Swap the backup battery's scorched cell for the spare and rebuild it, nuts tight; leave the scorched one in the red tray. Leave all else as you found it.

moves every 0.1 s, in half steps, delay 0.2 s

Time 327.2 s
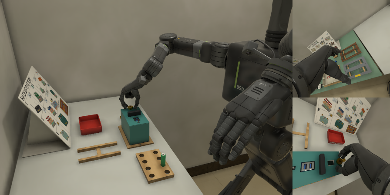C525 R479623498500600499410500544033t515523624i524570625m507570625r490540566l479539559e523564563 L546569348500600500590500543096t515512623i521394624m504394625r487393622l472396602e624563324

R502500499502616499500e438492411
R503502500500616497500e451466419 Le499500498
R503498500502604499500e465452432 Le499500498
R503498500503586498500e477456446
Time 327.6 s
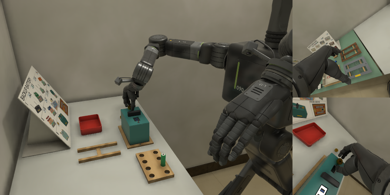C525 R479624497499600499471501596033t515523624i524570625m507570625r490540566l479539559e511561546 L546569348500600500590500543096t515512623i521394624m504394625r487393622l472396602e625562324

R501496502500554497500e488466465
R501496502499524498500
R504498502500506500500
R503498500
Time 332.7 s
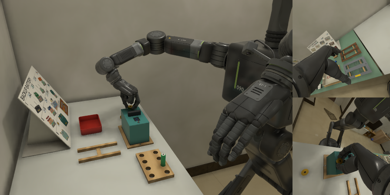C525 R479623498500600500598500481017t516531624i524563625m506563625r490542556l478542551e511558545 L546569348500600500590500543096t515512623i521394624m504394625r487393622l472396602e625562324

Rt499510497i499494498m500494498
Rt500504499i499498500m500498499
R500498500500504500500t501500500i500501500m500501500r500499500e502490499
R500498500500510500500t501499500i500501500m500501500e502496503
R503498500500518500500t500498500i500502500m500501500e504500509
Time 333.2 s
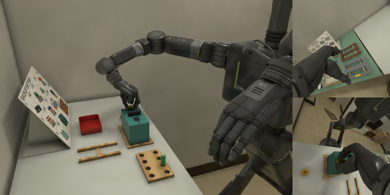C525 R479623498500600500598500481018t515530624i524564625m506564625r490543556l478542551e511558545 L546569348500600500590500543096t515512623i521394624m504394625r487393622l472396602e625562324

R503496500500536500500t500497500i500502500m500502500
R503496500498558501500t500495500i500505500m500505500r500500501l500500501
R502498503498582501500t500495500r500500503l500499504
R504498502500600500500r500499503l500499503e556504573
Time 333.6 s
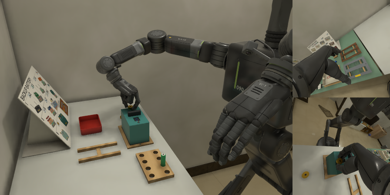C525 R479623498500600501593500462024t515528624i524566625m506566625r490542556l478542551e513558549 L546569348500600500590500543096t515512623i521394624m504394625r487393622l472396602e625562324

R504498502500610500500r500499507l501498505
R504496499500616500500l500500503
R503496500498612501500l500500503
R502496499498606501500r500500502l500500502
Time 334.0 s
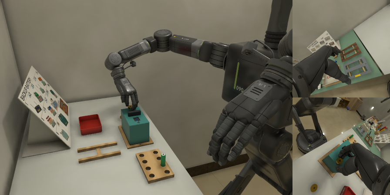C525 R479623498500600501546501411032t515524624i524570625m506570626r490541562l478540556e526560565 L546569348500600500590500543096t515512623i521394624m504394625r487393622l472396602e625562324

R502496499498598501500r500500502
R502496496500590503500
R503498498501584502500l501500501
R502498499500582500500
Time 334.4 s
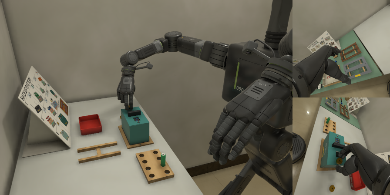C525 R479623498500600500474501403032t515523624i524570625m506570626r490541566l478540558e539564575 L546569348500600500590500543096t515512623i521394624m504394625r487393622l472396602e625562324

R500498500500580500500
R499498498500580500500l500499501
R500500497500584500500
R499498498500588503500
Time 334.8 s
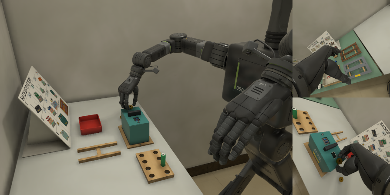C525 R479623498501600501426501433032t515523624i524570625m506570626r490541566l479540559e542566577 L546569348500600500590500543096t515512623i521394624m504394625r487393622l472396602e625562324

R499498498500592503500
R499498498500600500500e431474450 Le499500498
R499500498502608499500
R497498500503614500500
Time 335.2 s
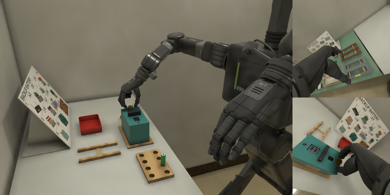C525 R479623498500600499401500489032t515523624i524570625m506570626r490541566l478539560e534563572 L546569348500600500590500543096t515512623i521394624m504394625r487393622l472396602e625563324

R499500498502616499500e413470407
R500498500502618499500
R500496500503618498500e435478407
R503500500503616498500
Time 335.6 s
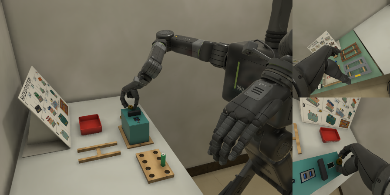C525 R479623498500600499423501563032t515523624i524570625m506570626r490541566l478539560e517557555 L546569348500600500590500543096t515512623i521394624m504394625r487393622l472396602e625563324

R503500500502608499500e462478429
R503500500500592497500e476478448
R501496502502570499500e484478460
R503498500502536499500
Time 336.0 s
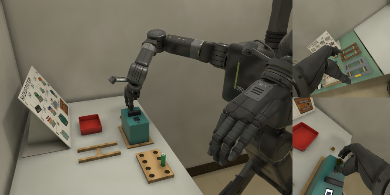C525 R479623498499600500490500599032t515523624i524570625m506570626r490541566l478539560e509554540 L546569348500600500590500543096t515512623i521394624m504394625r487393622l472396602e625563324

hold
hold
hold
hold
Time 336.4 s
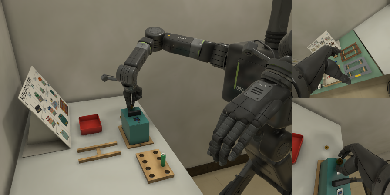C525 R479623498500600500513500599032t515523624i524570625m506570626r490541566l478539560e508553538 L546569348500600500590500543096t515512623i521394624m504394625r487393622l472396602e625563324

Rt500504500i500495500m500495500
Rm500494500
Rt500504500i500495500m500494500
Rt500504500i500495500m500494500
Ri500495500m500494500
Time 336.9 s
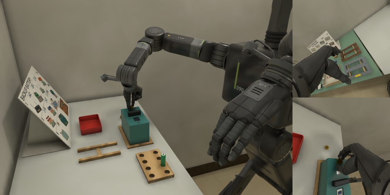C525 R479623498500600500513500599023t515527624i524565625m506565626r490541566l478539560e508553538 L546569348500600500590500543096t515512623i521394624m504394625r487393622l472396602e625563324

Rt500504500i500494500m500499499
Rt500502499i499498499m500497498
Rt500509497i499497498m500495497r500500498l501501498
Rt501511497i499495498m499493498r500500497
Rl501500497
R501498502500494500500r500500497l501500497
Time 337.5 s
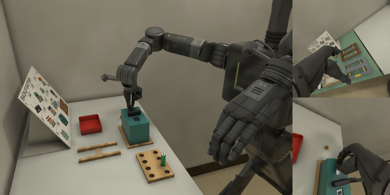C525 R479623498500600500513500599018t515529624i524562625m506562625r490541565l479540558e508553538 L546569348500600500590500543096t515512623i521394624m504394625r487393622l472396602e625563324

R503498500500478500500r500500497
R503498500497458500500r500500497l500500498
R503498500497434500500t500510498r500500497l500500498
R503498500498414501500e523490540
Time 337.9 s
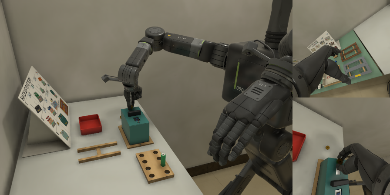C525 R479623498500600500498500600018t516529624i524562626m506562626r490540561l479540555e509553540 L546569348500600500590500543096t515512623i521394624m504394625r487393622l472396602e625563324

R504498499501398502500t499511497r500501497l500501498
R504498499500388500500t499512496i499494498m500494497l500501498
R504500499500384500500t499514496i499493498m500493497r500501498
R506500501498382501500i498492497r500501498l500501499
